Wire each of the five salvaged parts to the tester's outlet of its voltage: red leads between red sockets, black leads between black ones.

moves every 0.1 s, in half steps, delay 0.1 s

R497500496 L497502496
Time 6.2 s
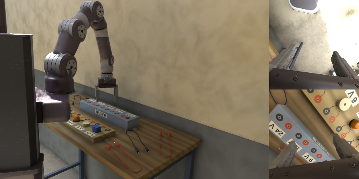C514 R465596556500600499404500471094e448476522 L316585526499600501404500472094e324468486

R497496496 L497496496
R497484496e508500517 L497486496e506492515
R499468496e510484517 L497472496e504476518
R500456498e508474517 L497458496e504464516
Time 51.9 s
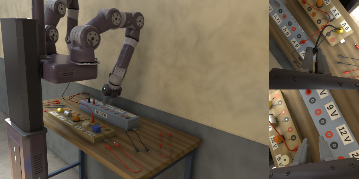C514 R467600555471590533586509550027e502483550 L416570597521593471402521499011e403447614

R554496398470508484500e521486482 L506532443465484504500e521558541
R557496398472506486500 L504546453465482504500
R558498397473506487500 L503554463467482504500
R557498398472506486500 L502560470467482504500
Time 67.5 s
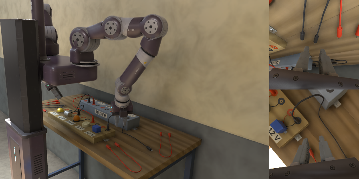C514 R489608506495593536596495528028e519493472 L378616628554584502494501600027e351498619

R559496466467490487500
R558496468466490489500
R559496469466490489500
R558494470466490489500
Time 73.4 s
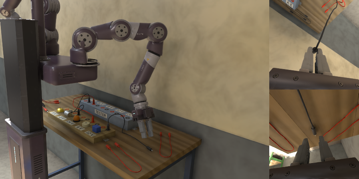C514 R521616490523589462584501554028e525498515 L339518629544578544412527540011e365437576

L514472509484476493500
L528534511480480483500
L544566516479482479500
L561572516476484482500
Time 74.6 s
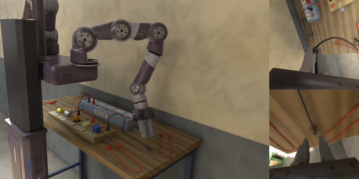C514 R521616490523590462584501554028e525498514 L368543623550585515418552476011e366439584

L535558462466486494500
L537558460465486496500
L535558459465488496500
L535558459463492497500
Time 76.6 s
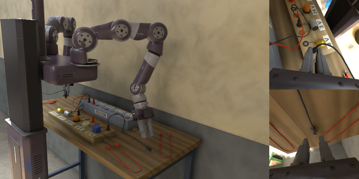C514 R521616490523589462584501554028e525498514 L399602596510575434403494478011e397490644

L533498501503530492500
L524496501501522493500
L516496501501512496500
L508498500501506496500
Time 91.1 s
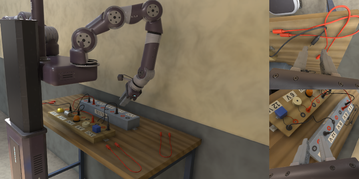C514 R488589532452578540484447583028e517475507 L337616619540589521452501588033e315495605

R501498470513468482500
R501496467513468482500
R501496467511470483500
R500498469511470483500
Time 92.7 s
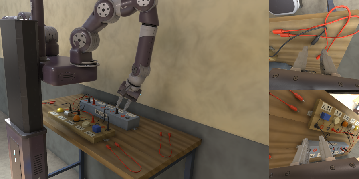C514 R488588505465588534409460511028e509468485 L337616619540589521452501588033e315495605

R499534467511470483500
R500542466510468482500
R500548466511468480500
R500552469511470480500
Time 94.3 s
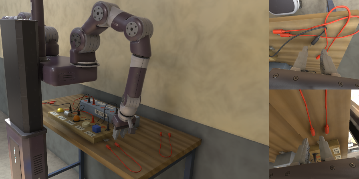C514 R486616489477589538416501446028e503496464 L337616619540589521452501588033e315495606

hold
R501500501
hold
L501500501
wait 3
L503496500501506507493
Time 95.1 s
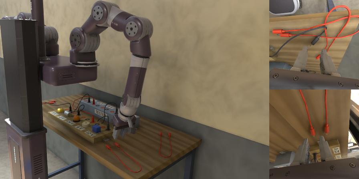C514 R486616490477589538416501446028e504496464 L337616619540589521452501588033e315495606

L504492499503512511500
L508492497503520517500
L510494496501526521500
L511496494500530523500
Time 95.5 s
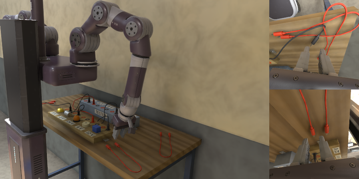C514 R486616490477589538416501446028e504496464 L338615619535592520460496592026e318493607

L513500493499530521500
L514502492496532521500
L516500493494532520500
L516500493493532516500
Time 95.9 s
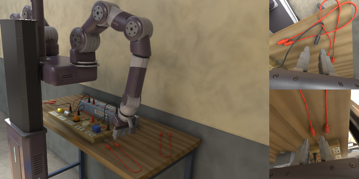C514 R486616490477589538416501446028e503496464 L341615617522597511486492599026e330489610

L514500492491532514500
L513502493489534514500
L513500493486534511500
L513500493486534508500
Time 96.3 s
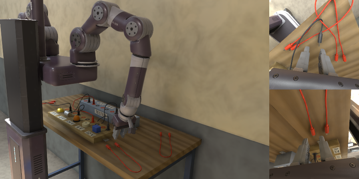C514 R486616490477589538416501446028e503496464 L344615615513599501509498600026e337489613

L513500493486534506500
L513500493484534501500
L511498492483534500500
L510498493482532499500
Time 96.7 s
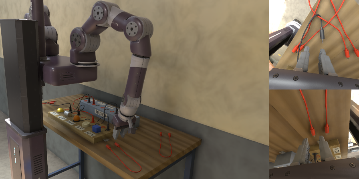C514 R486616490476589538416501446028e504496464 L346615614507599487534509594026e341489622

L508498494482532496500
L507500496484528493500
L504500499487524493500
L503500497487524493500
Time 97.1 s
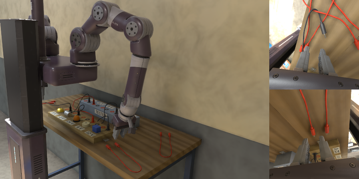C514 R486616490476589538416501446028e504496464 L349615612506596472557520580026e341491636

L501502499486526489500
L503502497486526486500
L503502500487520487500
L501504501492512491500
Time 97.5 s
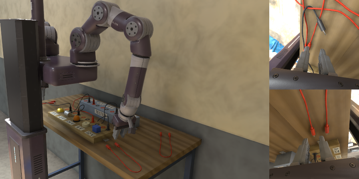C514 R486616490476589538416501446028e504496464 L349615611507592461572523566026e343494638

L500502500
hold
hold
hold
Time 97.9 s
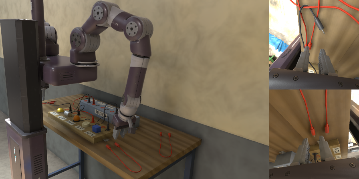C514 R486616490477589538416501446028e504496464 L349616611508590458575522562026e343495638

L500500500500502500500
L499504499500502500489
L492518491500504500500
L484534484500506500500
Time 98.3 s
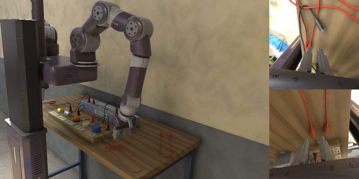C514 R486616490476589538416501446028e504496464 L349617611507590458576522562015e343495638

L483540483
L484538484500504500500
L489532491
L494526497
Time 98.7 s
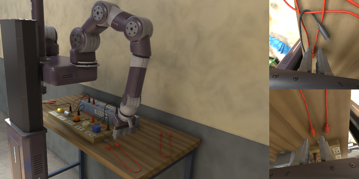C514 R486616490477589538416501446028e504496464 L346625607507590457578522559015e339503637

L499518499
L500510500
L500504500
L500504500500500500485
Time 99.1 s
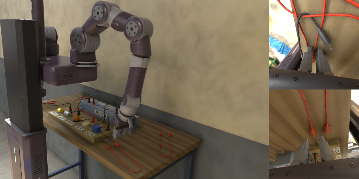C514 R486616490476589538416501446028e504496464 L345628607506590457578522559015e338508637

hold
hold
hold
hold
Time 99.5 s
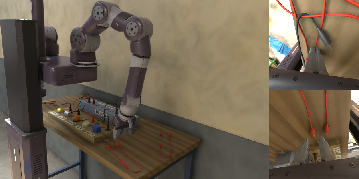C514 R486616490476589538416501446028e504496464 L345629607506590457578522559001e338508637

hold
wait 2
L500490500
L500480500
L503474503500494500500
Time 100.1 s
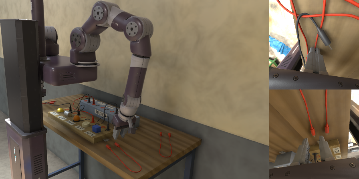C514 R486616490476589538416501446028e504496464 L345628607506590457578522559001e338507637

L508470509500486500500
L516476516500478500500
L521484521500472500500
L525492528500470500500
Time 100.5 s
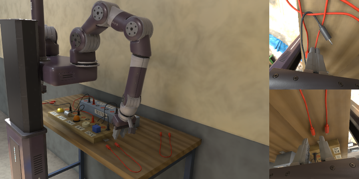C514 R486616490477589538416501446028e504496464 L347623609510590458572522566000e339502637

L528498534501468499500
L527504530501468499500
L521512524500470500500
L513518516499478499500
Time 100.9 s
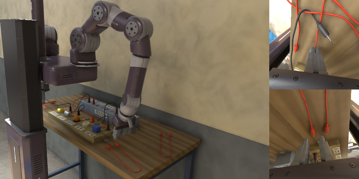C514 R486616490476589538416501446028e504496464 L353623616520591463552522582000e341502638

L508520509501484499500
L504518504
L501514501500498500500
L500510500
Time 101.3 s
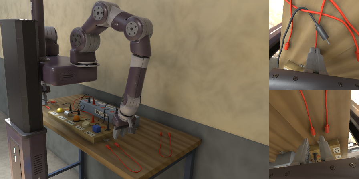C514 R486616490477589538416501446028e504496464 L355626618524590465544522587000e340505638

L500508500
hold
hold
hold
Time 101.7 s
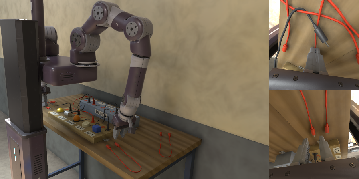C514 R486616490476589538416501446028e504496464 L355628618524590465544522587000e340507638

hold
hold
L499500499
hold
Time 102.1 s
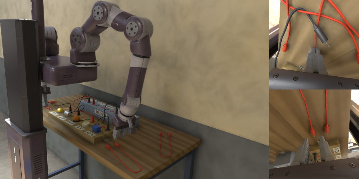C514 R486616490476589538416501446028e504496464 L355628618524590465544522587000e340507638

hold
hold
hold
R500514506511500509493 L500500500500500500521
R499530510523500517500
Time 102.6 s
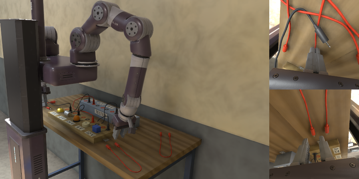C514 R486617490476589539416501446025e505498463 L355628618524590465544522587000e340507638

R499538510527500518500
R499538510527498518500 L501496499
R497532508523498514500 L500490500
R496524504517500511500 L500484500500500500523
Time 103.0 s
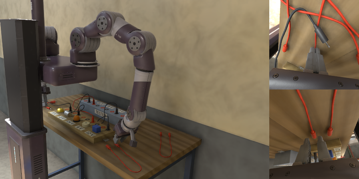C514 R486624492465577554416500445021e507510460 L355628618524590465544522587004e340507638

R497518503 L500472500
R499514501 L499466501
L499476499
hold
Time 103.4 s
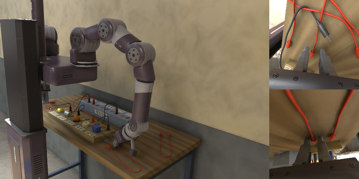C514 R485628493461570559416500445021e507519459 L354622618524591465544522587027e340501638

hold
R500502500500500500480
hold
hold
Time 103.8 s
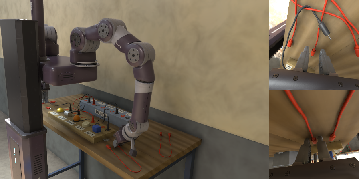C514 R485628493461570559417500445012e506519459 L354622618524590465544522587027e340501638

hold
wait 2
R501492501 L503476500501502507500
R503480503 L504450499504504513500
R508466508 L504426496510506518500
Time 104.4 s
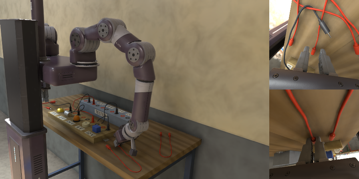C514 R485627493461570559416500445011e507518459 L355618618521591465544523587027e341498638

R513456516 L503414494514506523500
R516460516 L506422497517504517500
R516468516 L506438497518502507500
R514474517 L504444496518500501500
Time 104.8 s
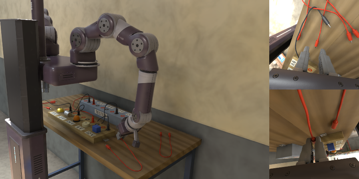C514 R488619496461571559417499445011e509510462 L356602617507597476544518588027e349479636

R517470523 L506448492520500497500
R527466530 L510452490521498490500e486448449
R534462537e510482521 L510470490518498479500e460472463
R538462544 L511504494510498470500
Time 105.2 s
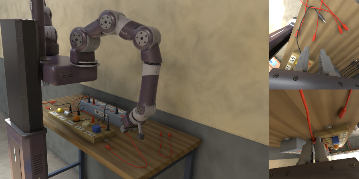C514 R494611502460570559417500445011e513502469 L358590616515599493544500590027e346465624

R541460550 L510538496501498467500
R542462554 L508564497494500466500
R535464547499502499500 L507576499489502469500
R516470527493504496500 L506580497482504473500
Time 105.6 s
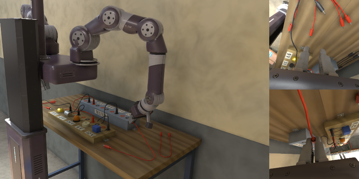C514 R502604512461571558417499445011e516496478 L360600615536593491543492590027e335475626

R499474513484506493500 L501572496479504482500
R486470511473506490500 L497558494483504489500
R479470516467506490500 L497538497489504494500
R470474521466508489500 L499518499
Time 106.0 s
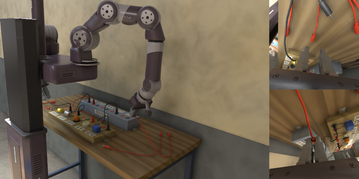C514 R501598516468582548414497449011e514484487 L360615614547585478545499589027e330495630

R466484525467508487500 L500504500
R463494525467508490500
R460502525467508490500
R459504527466506489500
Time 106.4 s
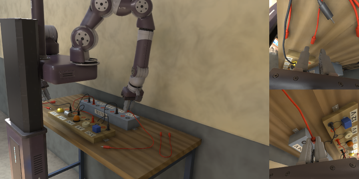C514 R492596522479595525410492456011e504472507 L360616615547585476545500589027e330498631

R458504528466506489500
R459502527467508487500
R459504527469508489500
R462504527467508490500
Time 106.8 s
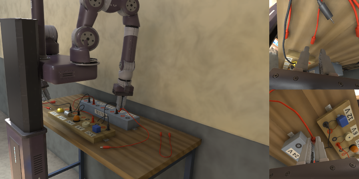C514 R484596527489599503408491463011e491470521 L360616615547585476545500589027e330498631

R462504527467508490500
R462504527469508489500
R460504525469508489500
R460504525467506490500
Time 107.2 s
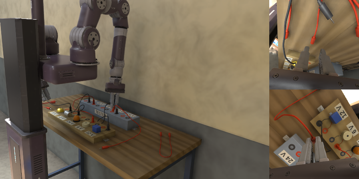C514 R476597533497598479405491471011e480471543 L360616615547585476545500589027e330498631

R462506524467506490500
R465506521466508489500
R469506520467508487500
R472506514469508489500
